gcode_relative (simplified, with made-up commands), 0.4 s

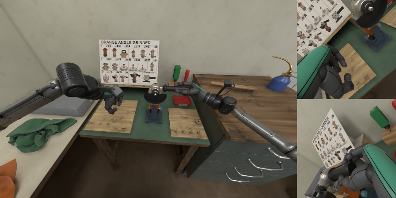R 586 -149 223, 8 100 -5, 100 -8 0, 23, tips 15 28 124, 24 66 125, 6 67 125, -10 40 64, -22 39 58. L 462 136 203, 1 0 -100, -96 27 -1, 7, tips 18 -31 106, 18 -63 108, 6 -44 74, -10 -40 66, -21 -39 59. Base. Head 0 31. Camera 154 0 515, 77 0 -64, 0 -100 0

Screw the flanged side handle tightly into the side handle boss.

T1 G91 G1 X0.0 Y2.4 Z0.6 A2.4 B23.7 C-0.4 S7.2
T1 M100 (thumb) 0.1 1.9 -1.1
T1 M100 (index) -0.6 -1.3 -1.0
T1 M100 (middle) 0.4 -1.1 -1.1
T1 M100 (ring) 0.0 0.0 -2.7
T1 M100 (little) 1.0 1.0 -3.2
T2 G91 G1 X0.0 Y0.0 Z0.0 A0.0 B0.0 C0.0 S7.8
